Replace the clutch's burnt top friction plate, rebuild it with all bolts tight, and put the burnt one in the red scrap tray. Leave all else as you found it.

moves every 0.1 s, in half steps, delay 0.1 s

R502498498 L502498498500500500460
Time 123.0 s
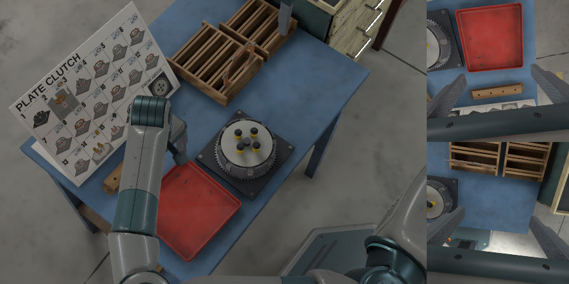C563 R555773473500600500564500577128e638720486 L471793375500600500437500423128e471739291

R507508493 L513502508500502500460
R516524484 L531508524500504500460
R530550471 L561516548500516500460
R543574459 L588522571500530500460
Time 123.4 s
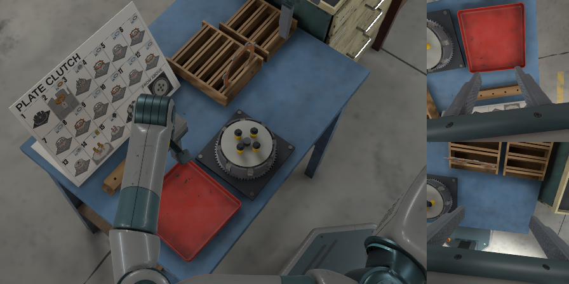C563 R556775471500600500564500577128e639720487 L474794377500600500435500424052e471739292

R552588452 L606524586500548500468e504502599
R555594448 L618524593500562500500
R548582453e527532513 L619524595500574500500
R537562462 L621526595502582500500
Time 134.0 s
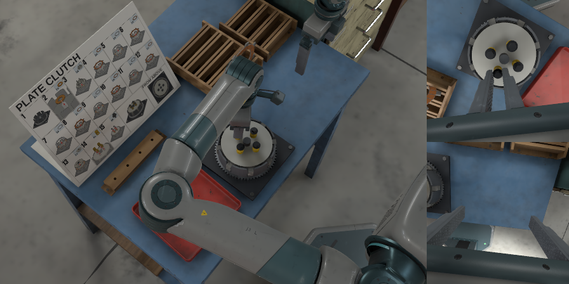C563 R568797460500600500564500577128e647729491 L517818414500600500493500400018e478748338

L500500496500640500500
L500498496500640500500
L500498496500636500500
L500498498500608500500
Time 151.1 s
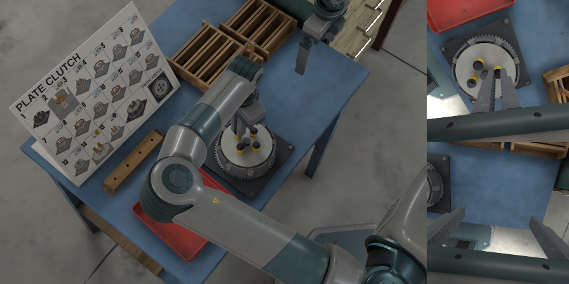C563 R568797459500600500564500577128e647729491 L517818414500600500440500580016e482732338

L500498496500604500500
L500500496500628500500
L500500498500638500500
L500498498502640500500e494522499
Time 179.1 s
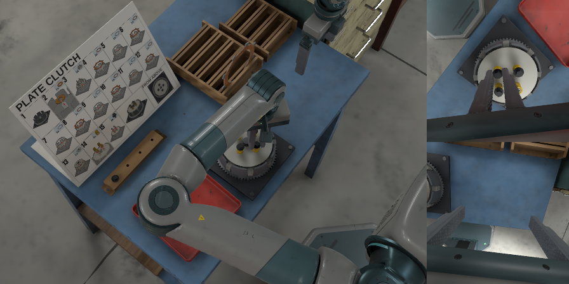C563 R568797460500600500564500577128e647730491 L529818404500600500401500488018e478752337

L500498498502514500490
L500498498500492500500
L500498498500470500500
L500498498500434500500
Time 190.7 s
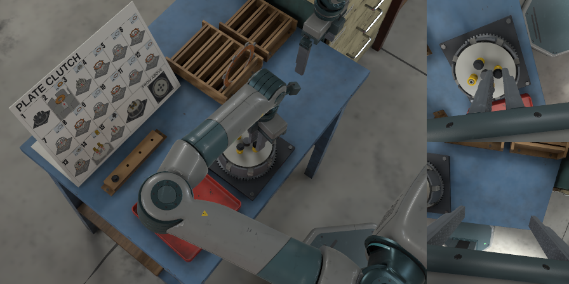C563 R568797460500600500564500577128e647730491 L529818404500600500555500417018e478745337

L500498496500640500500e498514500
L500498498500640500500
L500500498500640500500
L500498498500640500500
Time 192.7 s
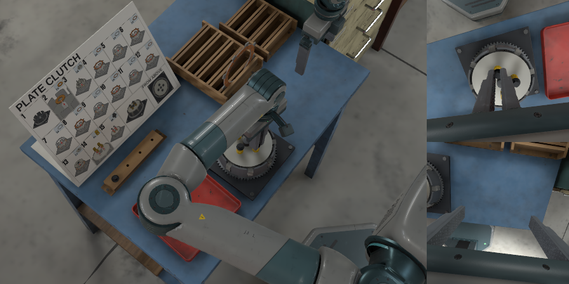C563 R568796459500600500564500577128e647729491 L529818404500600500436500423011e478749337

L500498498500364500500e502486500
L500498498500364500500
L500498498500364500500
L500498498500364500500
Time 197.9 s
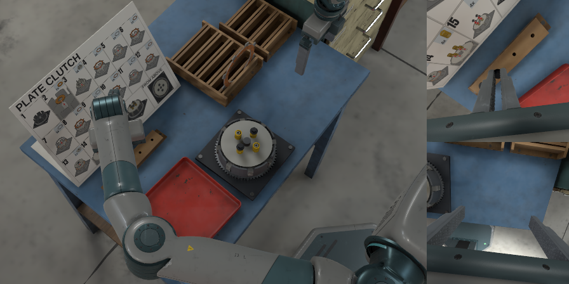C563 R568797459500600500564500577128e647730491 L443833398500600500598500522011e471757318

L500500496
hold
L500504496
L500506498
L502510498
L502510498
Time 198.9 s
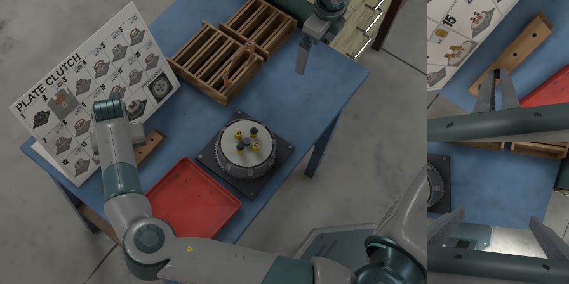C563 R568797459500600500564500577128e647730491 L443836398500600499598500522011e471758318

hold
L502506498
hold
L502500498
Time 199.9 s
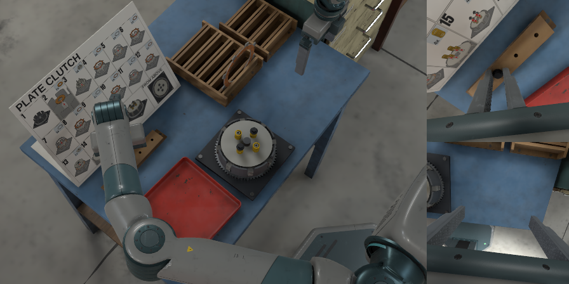C563 R568797459500600500564500577128e647730491 L443837398500600500598500522021e471759318

hold
hold
L500486498
L504470499500504500500
L516440500500522500500
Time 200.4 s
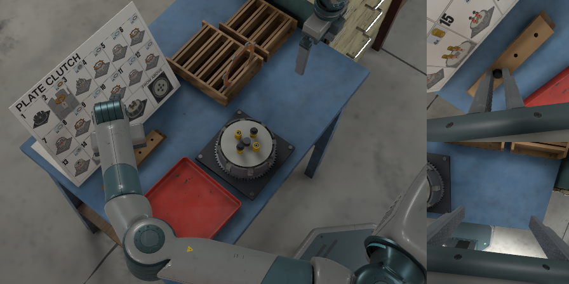C563 R568797459500600500564500577128e647730491 L443837398500600499598500522019e471759318

L536416500500546500500
L562408504502580500500
L584416504500606500497
L596434504500624500500e502462496
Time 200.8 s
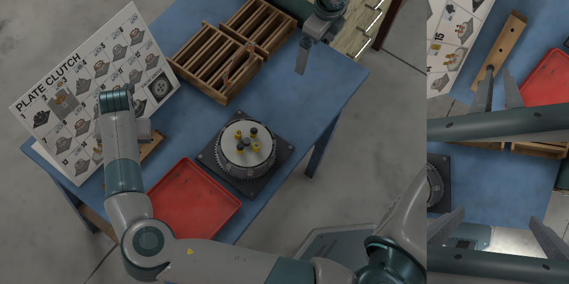C563 R568796459500600500564500577128e647729491 L449824399500600500600500491019e471753316

L598448504498630500500e502474498
L600460504498632498500e503480504
L600468504498630498500
L600474504498630498500
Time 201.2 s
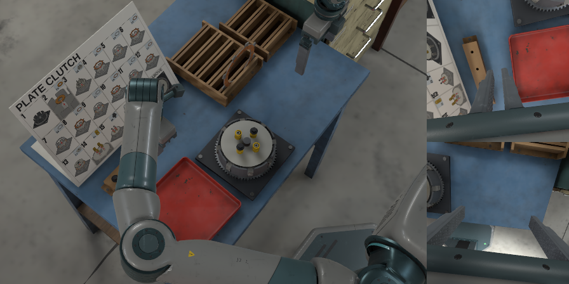C563 R568796459500600500564500577128e647729491 L466815400499600500566501425016e471748314

L600478504498630498500
L600482504500632498500
L600484504500632498500e505498525
L600488504500632498500e505498525
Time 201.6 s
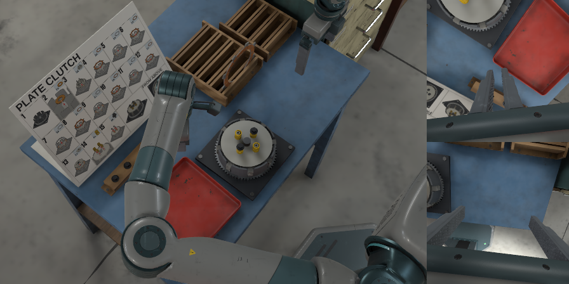C563 R568796459500600500564500577128e647730491 L483812401499600500494500400016e472747316

L600490504498630500500e508498535
L600496504498630500500e508506537
L600500504498630500500e509510541
L600504504500630498500e509514541
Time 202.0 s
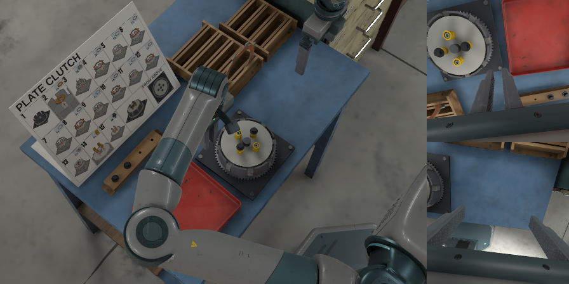C563 R568797459500600500564500577128e647729491 L500810402499600500426499433016e473746320

L596510504500628498500e511514544
L584520502500610498500
L566530502500588500500
L540540499500554500500
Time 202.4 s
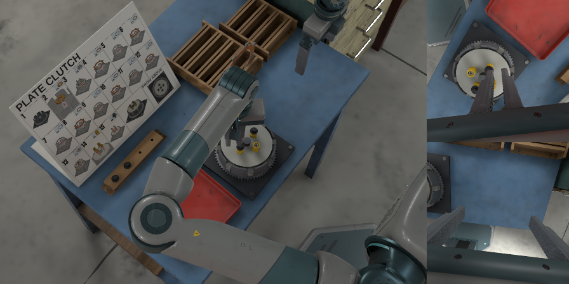C563 R568797459500600500564500577128e647729491 L515813403500600500400500498016e475748327

L518542498
L506530499
L502514498
hold
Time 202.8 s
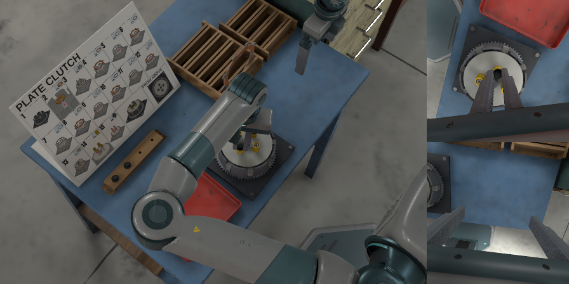C563 R568797460500600500564500577128e647730491 L519819403500600500401500516016e475753330

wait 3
L498500498
hold
hold
L498500498500500500484
hold
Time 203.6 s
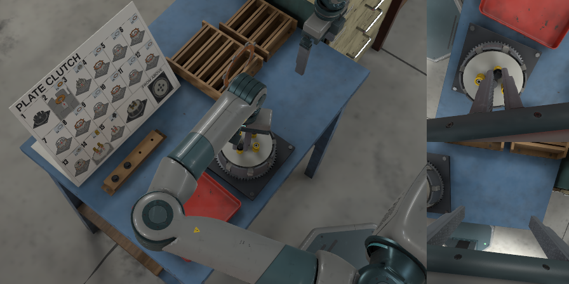C563 R568797459500600500564500577128e647729491 L519819403500600500401500515016e475753330

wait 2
L500502498500498500500
L500504498500494500500
L500506498500482500500
L500506498500466500500
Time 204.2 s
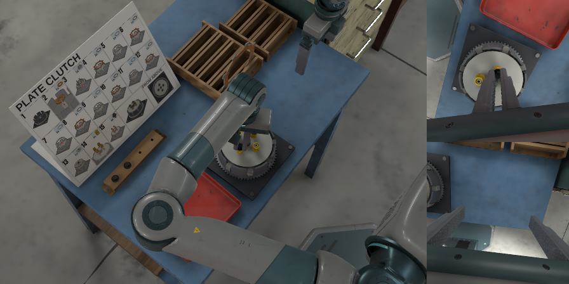C563 R568796459500600500564500577128e647730491 L519819403500600500401500514011e475753330

L500506498500440500500
L500506498500416500500
L500506498500392500500e500496500
L500504498500376500500
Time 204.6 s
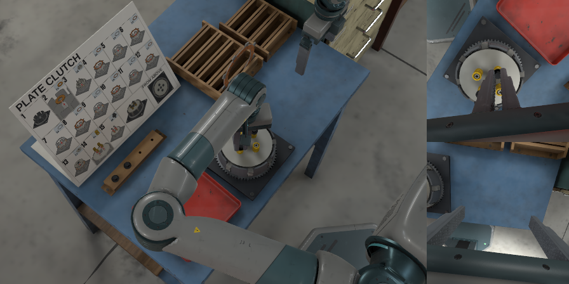C563 R568797459500600500564500577128e647730491 L519819403500600500402500479011e475753330

L500504498500366500500
L500502498500364500500
L500502498500362500500e502492502
L500500498500362500500
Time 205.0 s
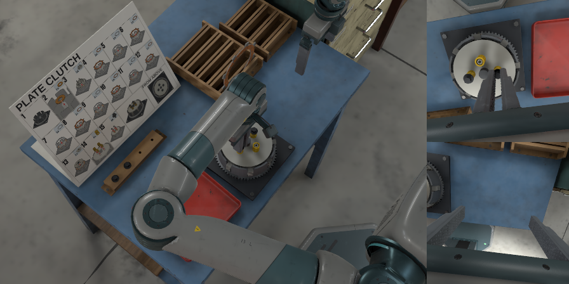C563 R568797459500600500564500577128e647729491 L519819403500600500444500417011e475751330

L500500498500362500500
L500500498500362500500e502486500
L500500498500364500505
L500500498500364500500
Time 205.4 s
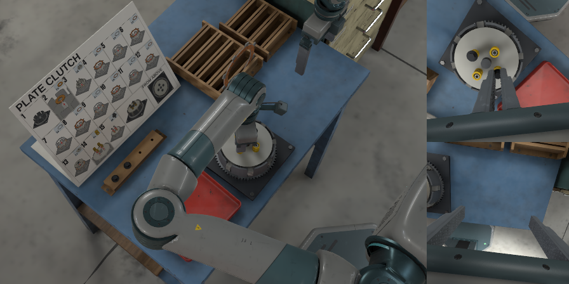C563 R568797459500600500564500577128e647729491 L519819403500600500522500403011e475749330

L500500498500364500500
L500500498500364500500
L500500498500364500500e504484502
L500500500500364502500
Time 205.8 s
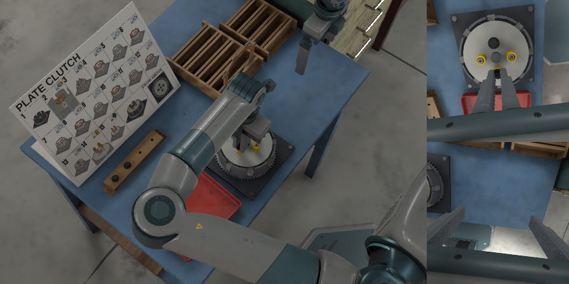C563 R568796459500600500564500577128e647729491 L519819403500600500586500448011e476747330

L500500500500364502500
L500500500500362502500
L500500500500362500500
L500500500500364500500
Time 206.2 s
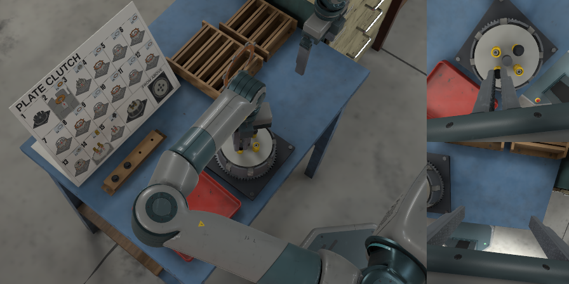C563 R568796459500600500564500577128e647729491 L519819403500600499596500526011e476744330

L500500498502364500500e504482500
L500500498500364502500
L500500498500364502500
L500500500500364500500
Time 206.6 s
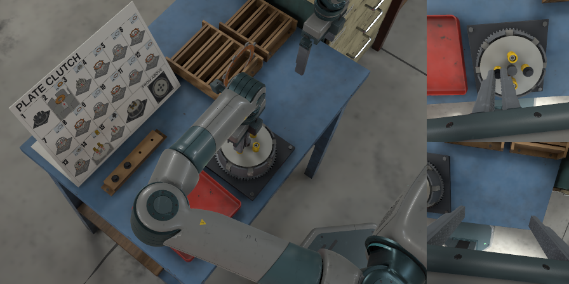C563 R568796459500600500564500577128e647729491 L519819403500600500548500588011e476741330

L500500498500388500500
L498500498500430500500
hold
hold
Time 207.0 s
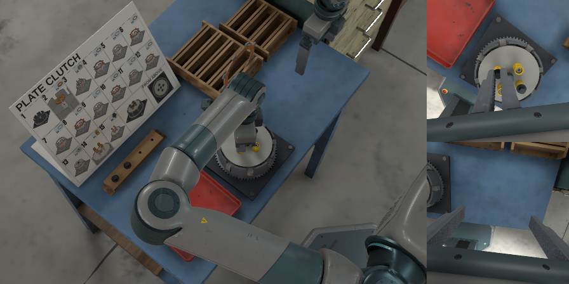C563 R568797459500600500564500577128e647729491 L519819403501600500491500600011e477739330

hold
hold
L500498498500514502510
L500496498500532502507
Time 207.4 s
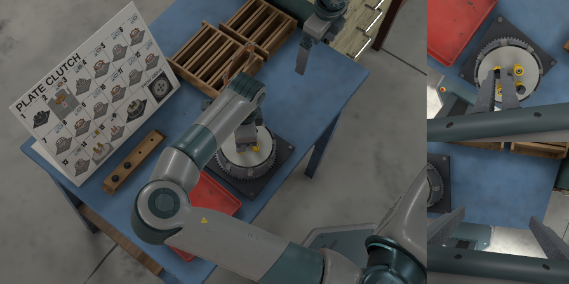C563 R568797459500600500564500577128e647729491 L519819403501600500489500599014e477739330

L500494498500568500500e500504502
L500494498500600500500
L500498498502624500500
L502498498502632500500
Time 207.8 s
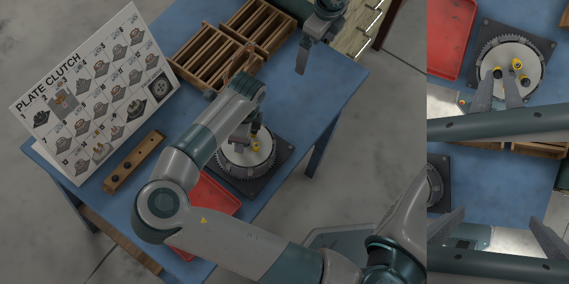C563 R568797459500600500564500577128e647729491 L518818403500600499530501595018e477739330

L502500498500634498500
L500498498500632500500e498516502
L500498498500632500500
L500498496500632500500
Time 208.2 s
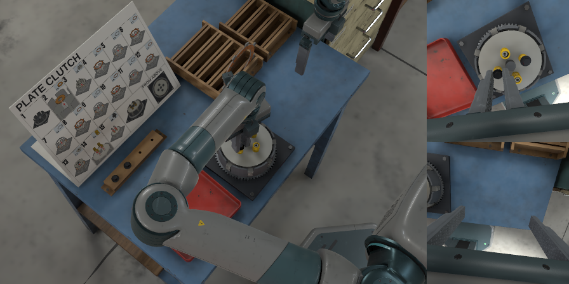C563 R568797459500600500564500577128e647729491 L519819403500600500589500546018e476743330

L500498496500634500500
L500498498500634500500
L500500498500634500500e500514504
L500500498500634500500
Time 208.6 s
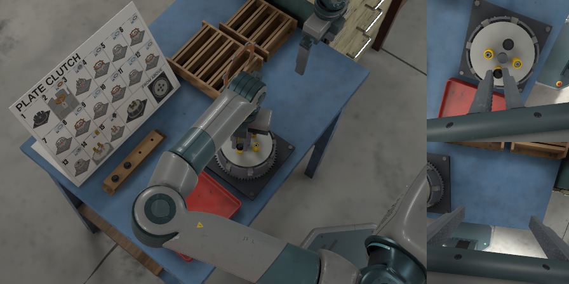C563 R568797459500600500564500577128e647729491 L518818403500600500595500469018e476745330

L500498498500634500500
L500498498500634498500
L500498498500632500500e498512500
L500500498500632500500
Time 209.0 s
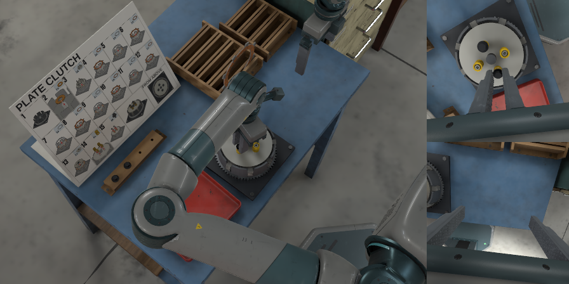C563 R568797459500600500564500577128e647729491 L518819403500600500545500411018e475748330

L502498498500632500500
L502498498500634500500
L500498498500634500500
L500500498500628500500e500510502
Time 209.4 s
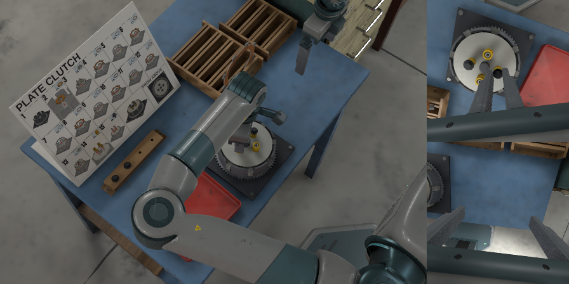C563 R568797459500600500564500577128e647729491 L519819403500600500469500405018e475750330

L500498498500604500500
L500498496500572500500
L502498498500538500500
L500500496500514500490
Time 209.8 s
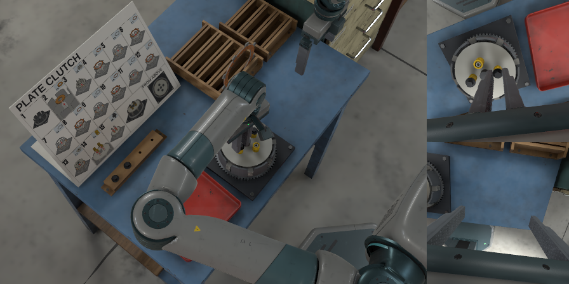C563 R568797459500600500564500577128e647729491 L518818403500600500422500438018e475751330

L500500498500490500500
L500500498500468500500
L500498498500430500500
L500498498500396500497
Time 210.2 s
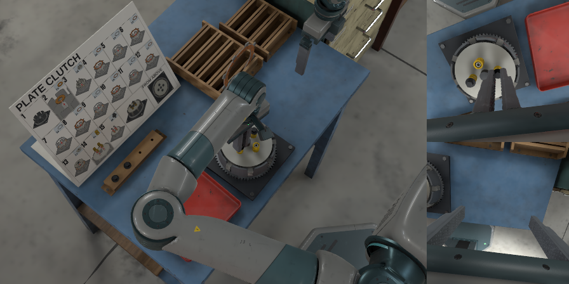C563 R568796459500600500564500577128e647729491 L519819403500600500426500432011e475751330

L500498498500372500497e500488498
L500498498500364500497
L500498498500360500497
L500498498500360500497
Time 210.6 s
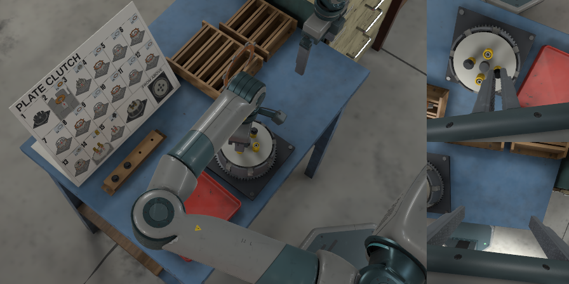C563 R568797459500600500564500577128e647730491 L518818403500600500490500400011e475750330

L500498498500360500497
L500498498500360500497e502486500
L500498498500360500497
L500498498500360500497
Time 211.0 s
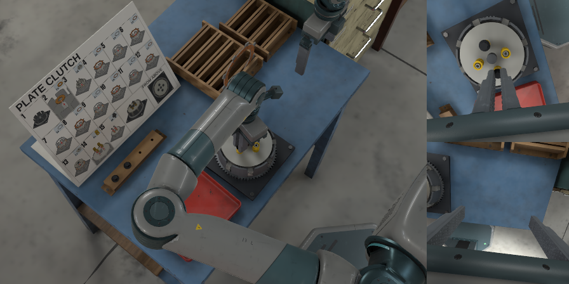C563 R568796459500600500564500577128e647730491 L518818403500600500567500426011e475748330

L500498498500360502497
L500498498500360502497e502484500
L500498498500360502500
L500498498500360500497
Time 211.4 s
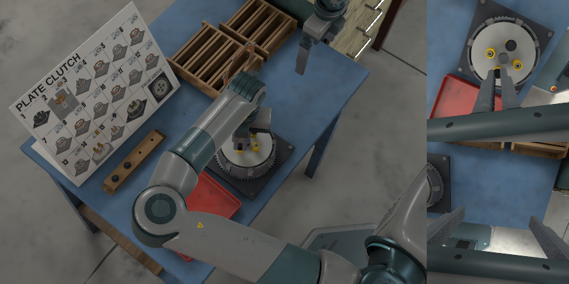C563 R568797459500600500564500577128e647730491 L519818403500600500600500499011e476745330

L500498500500360500497e504484502
L500498500500360500497
L500498498500360502497
L500498498500360502497
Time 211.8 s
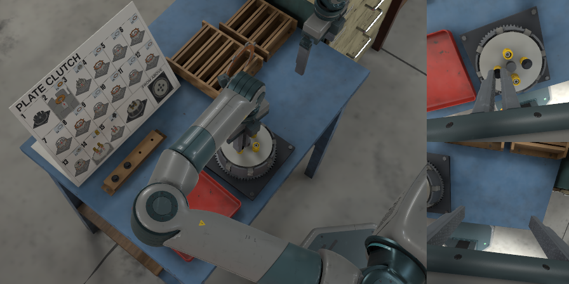C563 R568796459500600500564500577128e647729491 L519818403501600500569500573011e476742330

L500498498500360502497e506478503
L500498498500360500500
L500498498500360500497
L500498498500368500497
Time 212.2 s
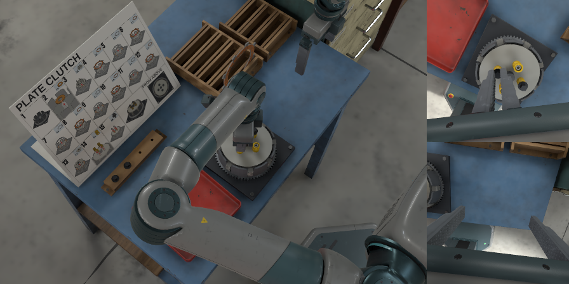C563 R568797459500600500564500577128e647729491 L519818403501600500493500600011e477739330

L500498498500406502497
L500500498500450502497
hold
hold
